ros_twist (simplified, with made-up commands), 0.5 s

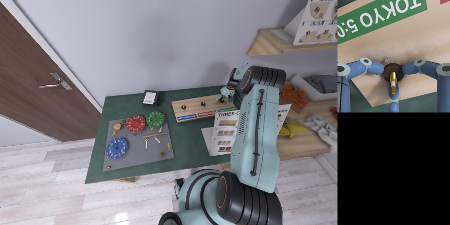R 569 -299 34, 0 1 -100, 71 70 0, 35, tips 0 -27 132, 22 12 133, -22 12 132. Base. Head -7 56. Camera 40 201 733, 56 -7 -83, -13 -99 0

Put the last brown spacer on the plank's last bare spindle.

twist: {linear: {x: 0.000, y: 0.000, z: 0.000}, angular: {x: 0.00, y: 0.00, z: 0.00}}
gripper: {position: 0.142}
thumb: {thumb_x: 0.000, thumb_y: -0.104, thumb_z: 0.028}
index: {index_x: 0.109, index_y: 0.064, index_z: 0.020}
middle: {middle_x: -0.108, middle_y: 0.062, middle_z: 0.021}
cmd_vel: {linear: {x: 0.000, y: 0.000}, angular: {z: 0.000}}
head: {pan: 0.00, tilt: 0.00}
